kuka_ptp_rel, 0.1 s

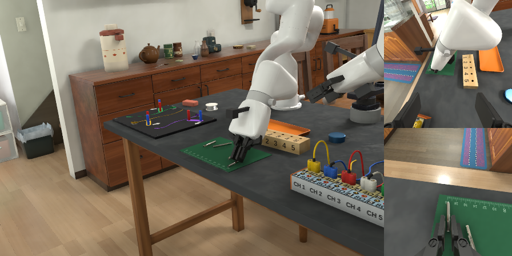R joints 66 40 -26 123 30 -12 7, 567 2 32, 60 13 -79, 22 -98 0, 10. L joints 14 -24 -4 160 83 42 -137, 412 159 191, 34 -75 -57, -94 -26 -22, 89. Camera 1207 841 454, -48 -82 -31, -85 53 -8

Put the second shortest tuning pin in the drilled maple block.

R: GRIP(0.0)
